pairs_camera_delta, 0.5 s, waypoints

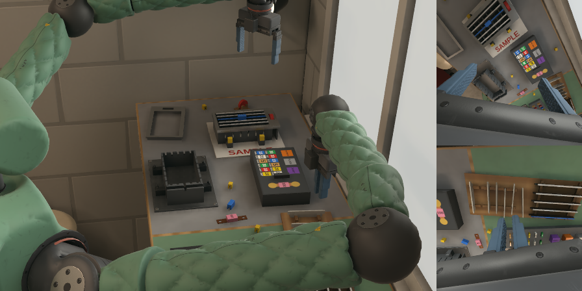R 244 107 1607, -1 85 53, 34 50 -80, 12. L 109 -256 1871, -1 84 54, 75 36 -55, 110. Base. Camera 1127, 1 -84 -54

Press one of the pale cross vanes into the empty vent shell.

R: position x=-10 y=+19 z=+148 rotation rx=+0.3 ry=+14.0 rz=+8.8 | L: position x=+0 y=+0 z=+1 rotation rx=+0.0 ry=+0.0 rz=-0.1 | base forward=+0 left=+0 turn_left=+0.0
